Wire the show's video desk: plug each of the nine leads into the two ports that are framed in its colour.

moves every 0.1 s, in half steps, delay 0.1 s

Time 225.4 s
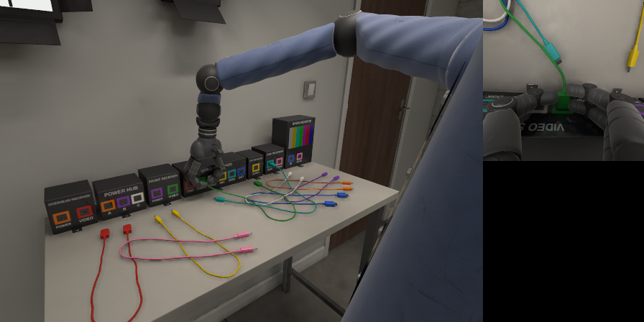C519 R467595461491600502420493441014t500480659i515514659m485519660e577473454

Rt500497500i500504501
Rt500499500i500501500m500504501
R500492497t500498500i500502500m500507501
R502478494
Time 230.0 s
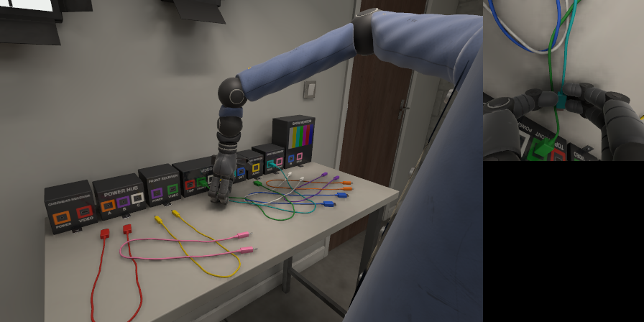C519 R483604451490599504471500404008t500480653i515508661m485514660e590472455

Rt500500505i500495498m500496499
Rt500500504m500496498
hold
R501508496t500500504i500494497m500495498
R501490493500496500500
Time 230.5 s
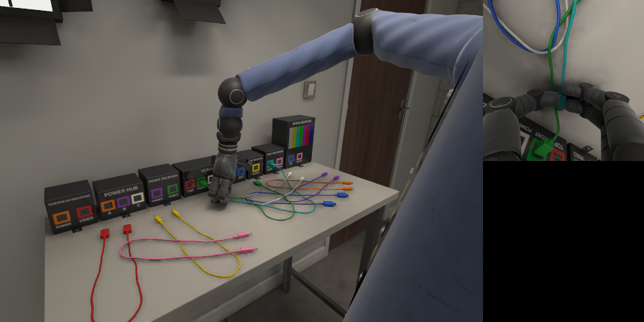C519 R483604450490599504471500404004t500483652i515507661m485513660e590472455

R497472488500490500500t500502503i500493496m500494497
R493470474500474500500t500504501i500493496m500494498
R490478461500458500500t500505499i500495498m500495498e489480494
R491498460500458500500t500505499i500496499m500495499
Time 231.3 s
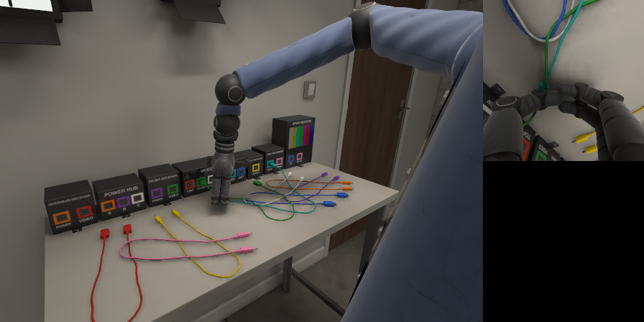C519 R481602442490599500503500400000t500488656i515499658m485502657e587468454

Rt500506497i500495497m500496498
R500496497t500507497m500496498
Rt500507496i500494497m500495498
R500490497t500505497i500496498m500497499
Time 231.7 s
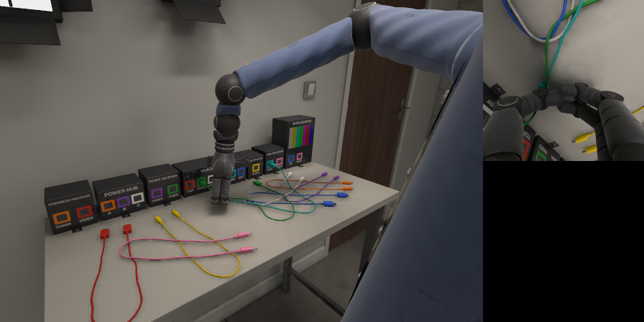C519 R481601442490599500503500400000t500489656i515499658m485501657e587468454

R500476497t500498500i500507500m500507501
R500458497t500489503i500517501m500518502
R501446496t500485504i500517501m500518502
R501442496t500488502i500518502m500516502
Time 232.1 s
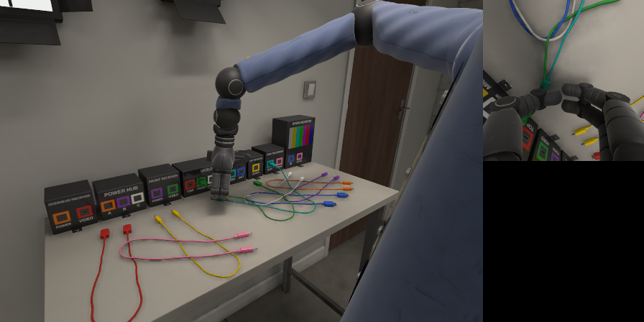C519 R481596442489599500503500400005t500483658i515510659m485512659e589466453

R500442497e507468491
R498448496
R498458496m500502500
R500472497
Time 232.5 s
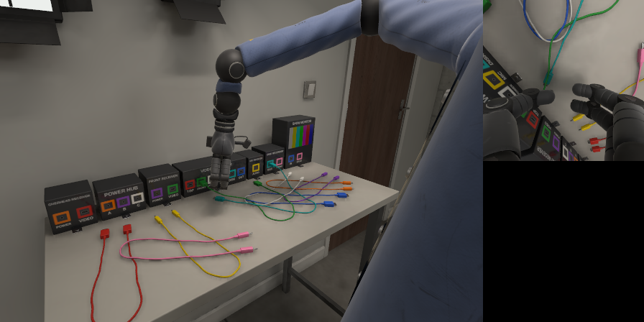C519 R481584442489599500503500400027t500474659i515524660m485523660e591459451

hold
hold
R500498497
hold
R500504503500504500500
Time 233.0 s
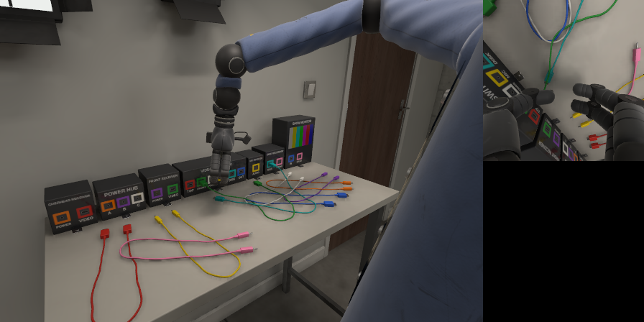C519 R481582442490599500503500400027t500474659i515524660m485524660e592457451

R502518514500514500500
R503534525500526500500
R504546534500534500500
R504546534500534500500e497536510
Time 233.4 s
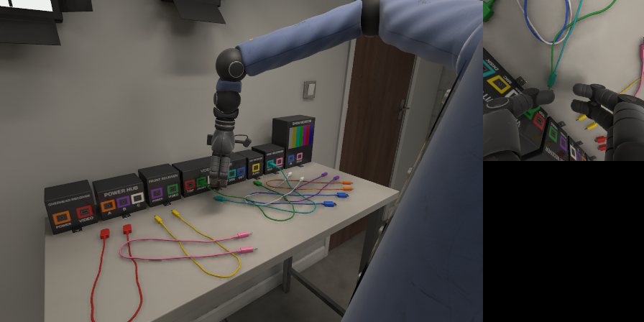C519 R482586445490599501493500400027t500474659i515524660m485524660e591461452

R502534527502526501500
R502520514502516501500
R501506506
hold
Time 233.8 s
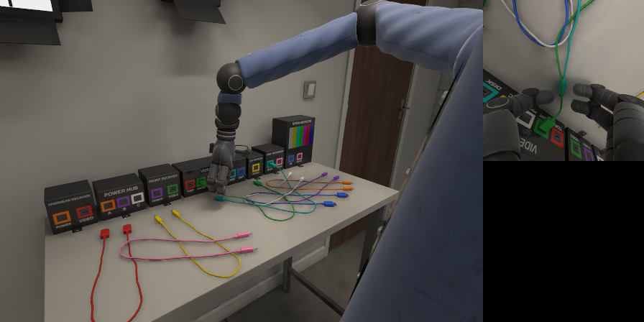C519 R482594451490599502474500403027t500474659i515524660m485524660e591466453

hold
hold
R494504475500508500500
R488510457500514500500
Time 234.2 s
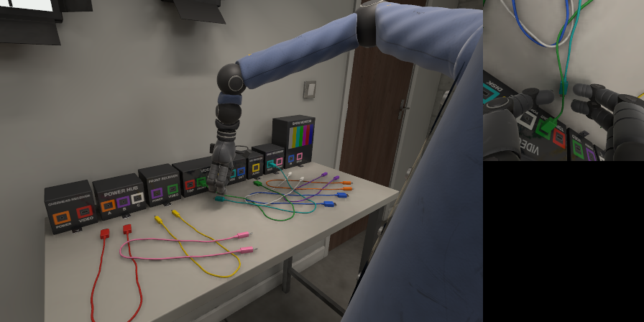C519 R482595451490599503473500404027t500474659i515524660m485524660e591466453

R489524459501512498500
R491534475501508498500
R502528501e496518505
R510514523e510508503
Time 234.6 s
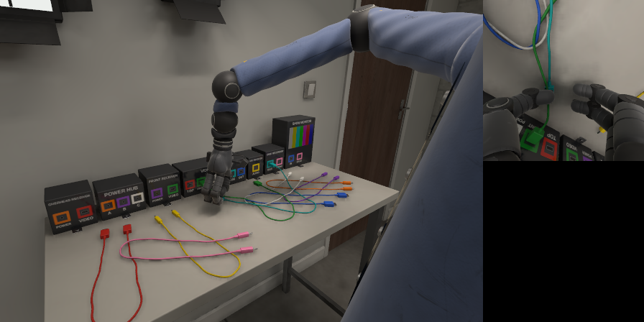C519 R480601445491600504466501406027t500474659i515524660m485524660e587470454

R515506530
R513508528
R508518516
R502526504
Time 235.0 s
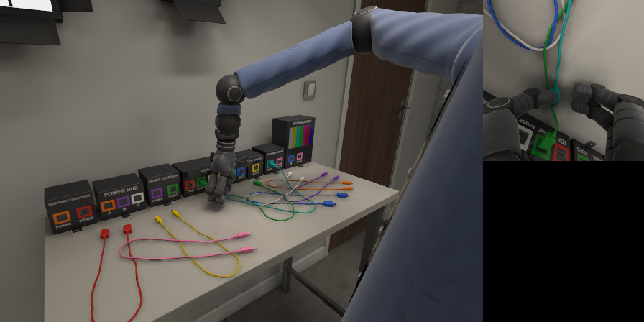C519 R483602451491599504466501406026t500476657i515524660m485524660e589470455

R500520497t500502503i500496500m500496500
R499516494t500501504i500495500m500495500
Ri500495500m500495500
Ri500495500m500495500
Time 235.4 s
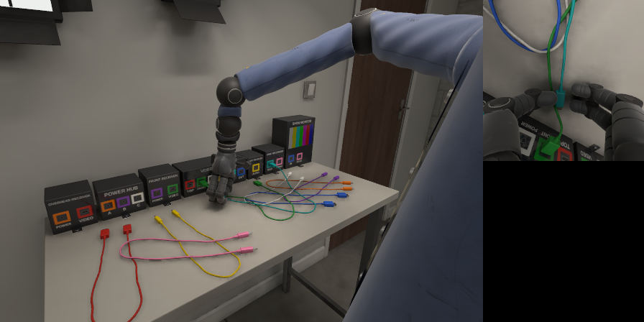C519 R483604452491599505465501406019t500479654i515520660m485520660e589472455

Ri500495500m500495500
Ri500495500m500495500
Rt500494505i500495500m500495500
Ri500495500m500495500
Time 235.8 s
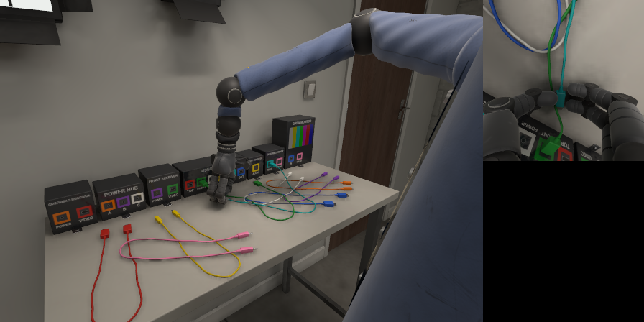C519 R483604452491599505465501406013t500479653i515515660m485514660e589472455

Ri500495500m500495500
Rt500496506i500495500m500495500
Ri500495500m500495500
Ri500495500m500495500
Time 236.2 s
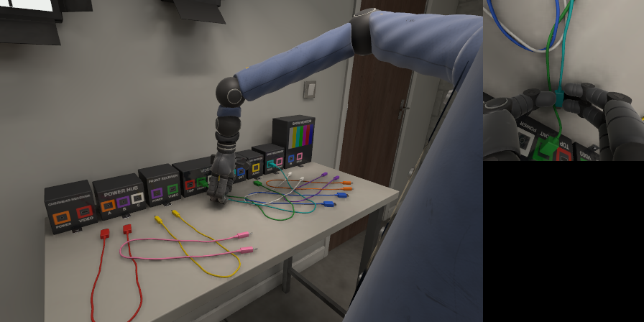C519 R483604452491599505465501406009t500477653i515509660m485509660e588472455

Ri500495500m500500499
Rt500502504i500498498m500496498
Ri500499498
hold
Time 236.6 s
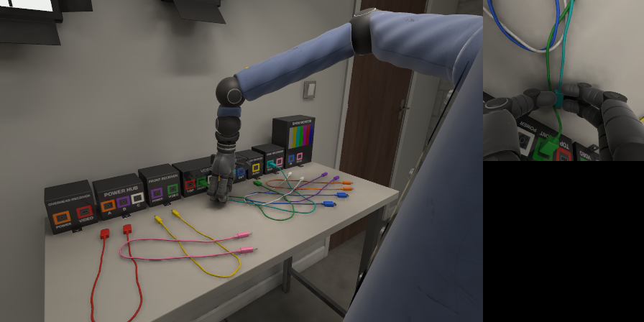C519 R483604452491599505466501406005t500479653i515504660m485508660e588472455

Rt500500505i500499500
Rt500500505
Rm500495498
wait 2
R502494497497504500500t500500504i500498499
R506476502497510500500
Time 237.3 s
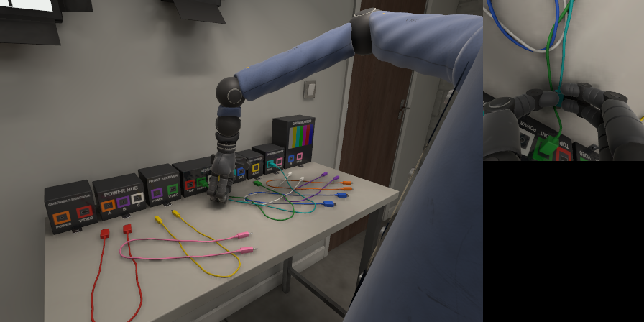C519 R483604452491599505465501406002t500482653i515504660m485508661e588472455

R516472515499524502500t500501502i500497499m500494498
R524478524499538502500t500503500i500496499m500495498e530498501
R526494523499540502500t500504500m500495499
R518510519500530500500t500504499i500497499m500496499
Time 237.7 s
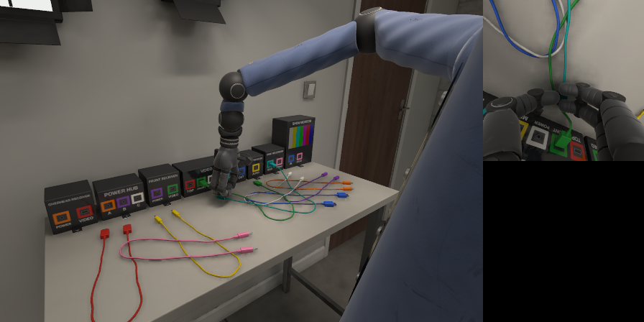C519 R486600455491599505450500413000t500483657i515501658m485502659e593471455

R510520510501518498500t500504499
R503522502
R500512497t500499500i500505501m500504500
Rt500493501i500516502m500515501
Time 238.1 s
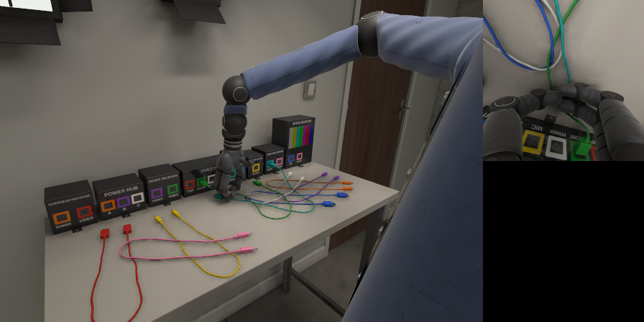C519 R488603458492599506438500421000t500486656i515499658m485500659e594473455

Rt500489503i500517501m500518502
Rt500489502i500519501m500520502
Rt500492502m500520503
Rt500495501m500518503
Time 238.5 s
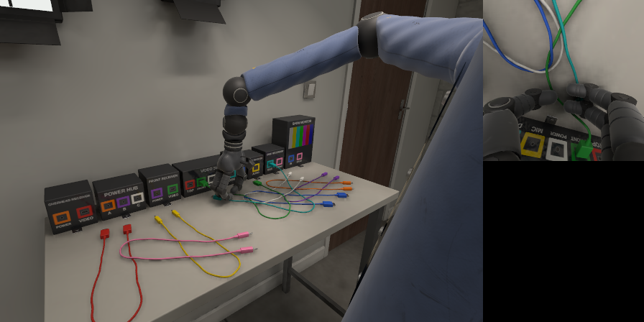C519 R489604458492599507438500422016t500477658i515517659m485514658e594474455

Rm500514503
hold
hold
R500496497m500503502
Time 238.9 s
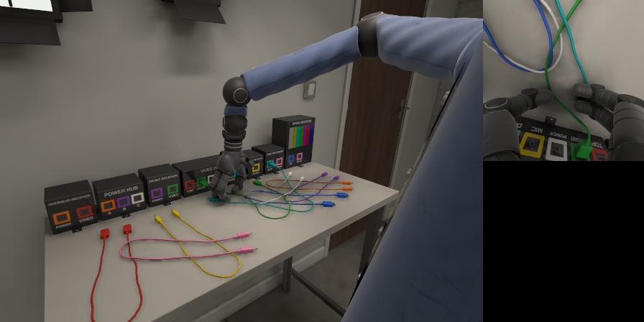C519 R489604458492599506438500422031t500473659i515524660m485529659e594474455

R500478497m500501502
R500460497t500500501m500499502
R498450499t500502500m500495500
R498458496m500494499e508480496
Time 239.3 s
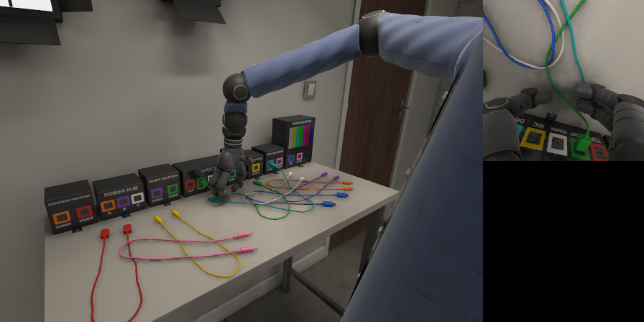C519 R489600458492599507438500422033t500472659i515524660m485531661e595472455

R498474496m500495498e502486497
R500490497e500498500
R500498497500500500500e502504501
Rm500499500
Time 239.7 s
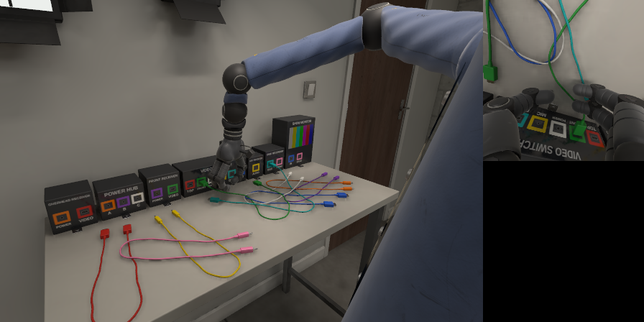C519 R488594458492599507438500421028t500474659i515524660m485525660e596468454

hold
R498496496500498500500
R492498491500492500500
R485498483500482500500
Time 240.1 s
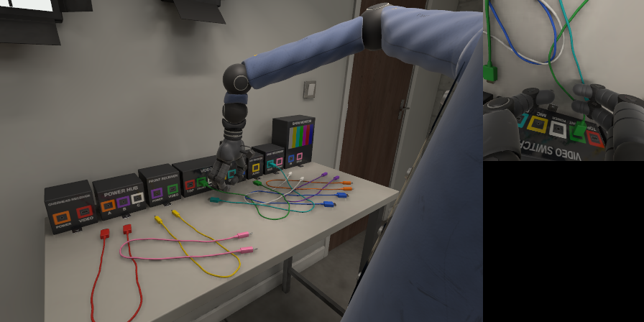C519 R488595458492599507439500421027t500474659i515524660m485524660e596468454

R477498474500470500500
R471496469500462500500
R471498469500462500500
R475498473500468500500e474494497
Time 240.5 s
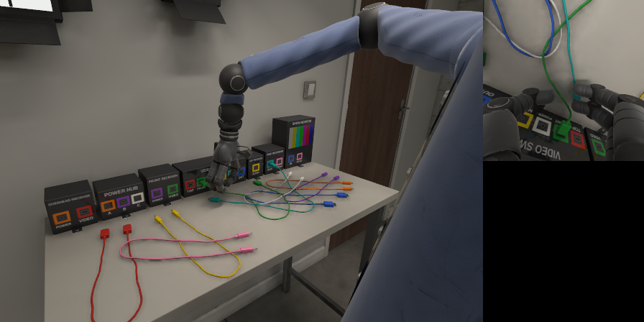C519 R484595454491599504455500411027t500474659i515524660m485524660e592468454

R480498480500476500500
R485496483500482500500
hold
hold
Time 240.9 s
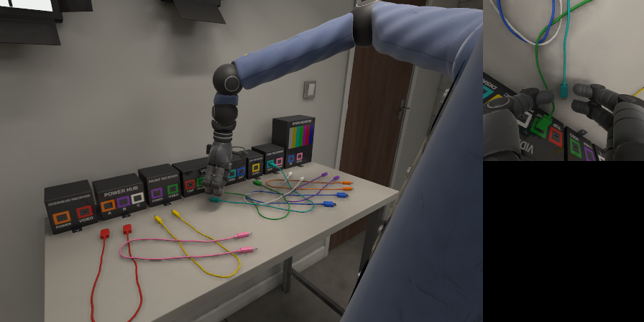C519 R480595449490599503473500404027t500474659i515524660m485524660e588466453

hold
hold
R495518493502496501500
R490538490502492501500
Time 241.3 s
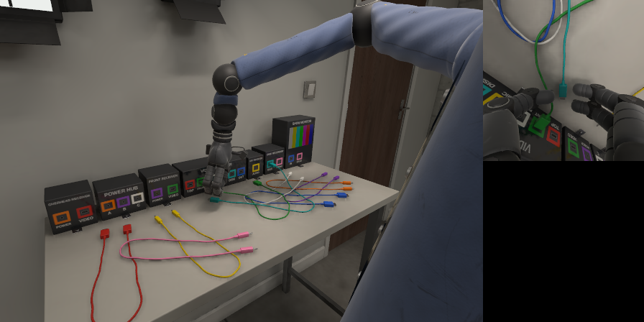C519 R480595449490599502474500403027t500474659i515524660m485524660e588466453

R492542491
R495530493500494500500t500504500i500497500m500496500
R499514492500492500500t500503498i500498499m500498499
R499502492502490501500t500502500i500497500m500497500
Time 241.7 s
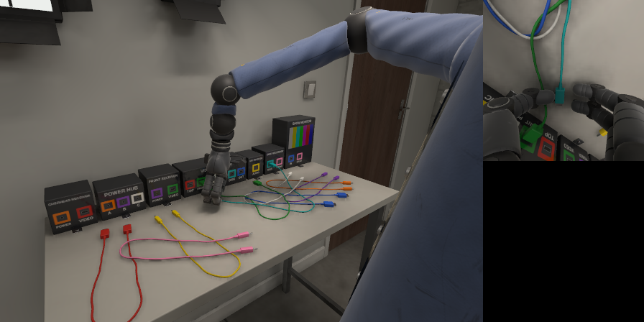C519 R478603448490599502479500402026t500475659i515523660m485523660e585471454

R497496490502490501500t500502499i500498499m500498499
R497498490500490500500t500502499i500498499m500498499
R497498490500488500500t500503498i500497499m500497499e494496498
R499500492500488500500t500503499
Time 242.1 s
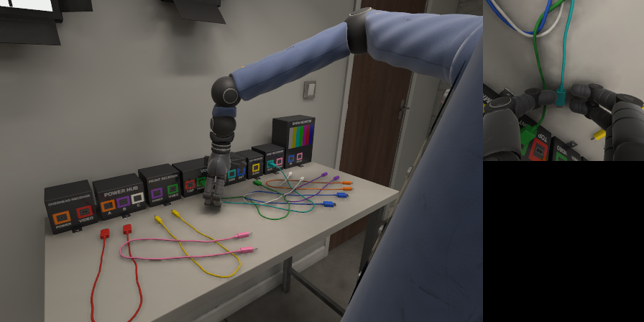C519 R478603446489599502486500401020t500478658i515521659m485520659e585471454

R499498492500490500500t500498501i500501501m500501501
R499500492500490500500t500498502
R499500492500490500500t500498502
R499500492500490500500t500499502
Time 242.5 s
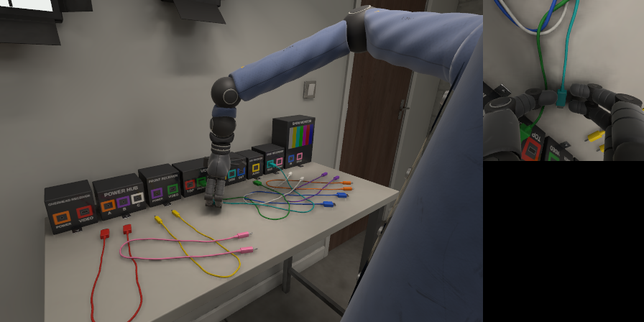C519 R478604445489599501494500400019t500478658i515520659m485520659e584470454

R499500492500490500500
R499502492501488498500
R499502492501488498500
R499502492500490500500
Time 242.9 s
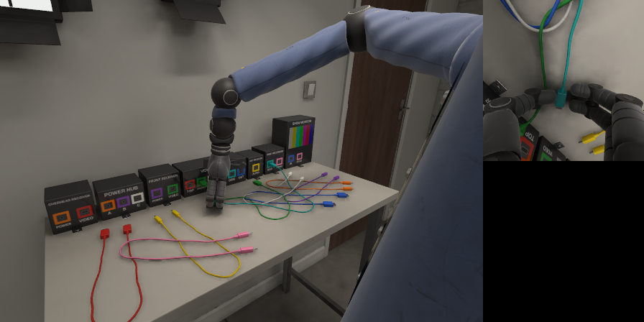C519 R478604444489599500502500400021t500477659i515520660m485520660e584470454

R501504493500492500500t500501500
R501506493500492500500
R501506493
Rt500502499
